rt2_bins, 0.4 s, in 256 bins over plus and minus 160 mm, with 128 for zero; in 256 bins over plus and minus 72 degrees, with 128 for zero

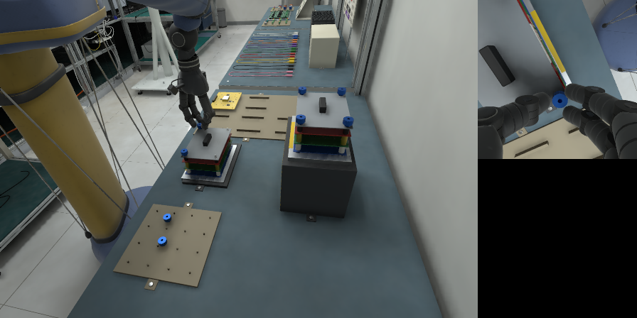R 486 -272 108, 1 1 -100, -66 75 0, 16, tips 0 -20 177, 15 18 178, -15 18 178. Base. Camera 570 -1029 538, 3 78 -62, 99 -10 -7

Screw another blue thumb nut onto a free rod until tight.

0 128 130 128 128 128 201 229 128 128 128 128 128 128 128 128 128 128 128 128
